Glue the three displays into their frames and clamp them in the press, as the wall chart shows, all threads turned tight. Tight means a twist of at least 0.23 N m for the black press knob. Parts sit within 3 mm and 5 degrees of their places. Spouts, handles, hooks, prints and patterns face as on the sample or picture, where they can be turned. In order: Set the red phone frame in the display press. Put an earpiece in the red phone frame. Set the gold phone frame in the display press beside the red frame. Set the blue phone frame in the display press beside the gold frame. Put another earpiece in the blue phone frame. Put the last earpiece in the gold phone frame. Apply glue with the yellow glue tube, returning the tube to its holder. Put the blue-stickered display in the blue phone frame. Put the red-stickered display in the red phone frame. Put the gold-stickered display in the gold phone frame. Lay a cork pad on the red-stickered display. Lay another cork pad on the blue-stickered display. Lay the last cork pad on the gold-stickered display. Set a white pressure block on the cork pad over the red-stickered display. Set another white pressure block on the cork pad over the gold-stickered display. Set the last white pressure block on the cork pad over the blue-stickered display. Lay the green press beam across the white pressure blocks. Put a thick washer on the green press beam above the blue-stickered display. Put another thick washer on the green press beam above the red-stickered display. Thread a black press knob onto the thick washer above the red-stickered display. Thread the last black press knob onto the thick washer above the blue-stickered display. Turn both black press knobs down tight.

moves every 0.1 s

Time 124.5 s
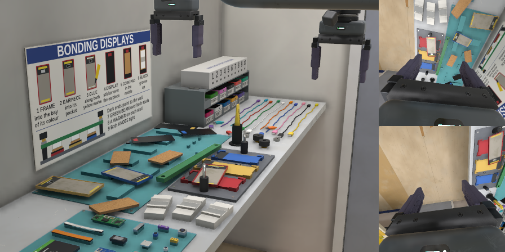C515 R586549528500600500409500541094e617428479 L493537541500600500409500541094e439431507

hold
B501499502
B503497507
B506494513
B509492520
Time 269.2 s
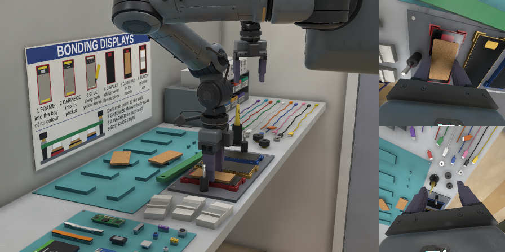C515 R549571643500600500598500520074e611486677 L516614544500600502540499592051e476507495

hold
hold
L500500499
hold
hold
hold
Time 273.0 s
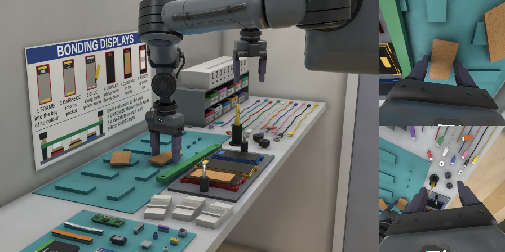C515 R549571643500600500598500520074e611486677 L484617587500600500418500558064e486516521

hold
hold
hold
L500496500500500500496
L501491500500501500500e499491500
L507487500500506500500
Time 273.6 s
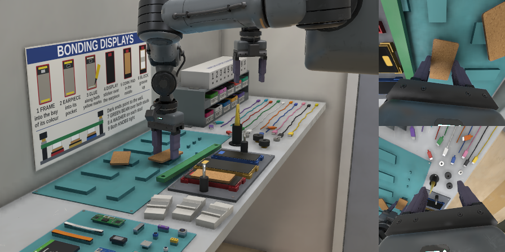C515 R549571643500600500598500520074e611486677 L484616587500600500418500558051e485514520

L516485501500512500500
L528486501500520500500
L537487501500528500500
L543490500499533500500
L547493500499536500500
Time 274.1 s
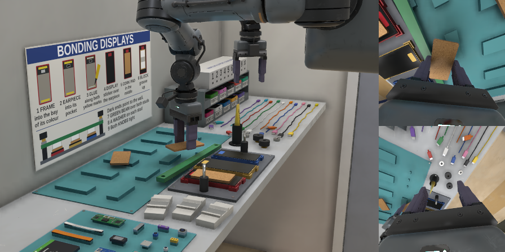C515 R549571643500600500598500520074e611485677 L498608587499600501445499583051e486508522

L548495501500537500500e508490516
L548498501500537499500e511489518
L547501501499536499500
L545503502500534500500
L538507501500528500500
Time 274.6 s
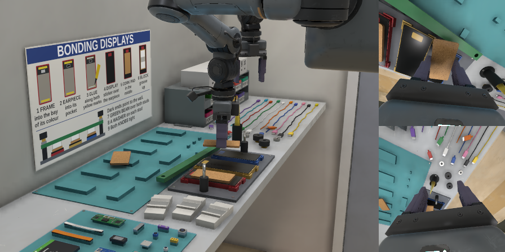C515 R549571643500600500598499520074e610485677 L527607588500600500518500598051e492504533

L529508500500522500500
L517509500500514500500
L508508500500506500500
L503505500500502499500
L501502500
